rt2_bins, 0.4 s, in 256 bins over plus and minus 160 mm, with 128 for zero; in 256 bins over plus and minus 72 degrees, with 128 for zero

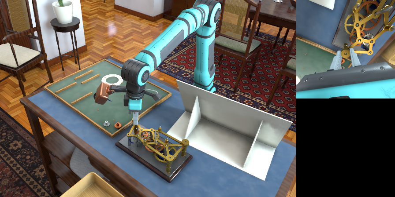R 773 -17 98, 0 0 -100, 84 55 0, 26. Base. Camera 1415 454 820, -66 -43 -61, -56 83 3

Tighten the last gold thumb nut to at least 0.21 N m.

0 128 128 128 127 128 101 255 128 128 128
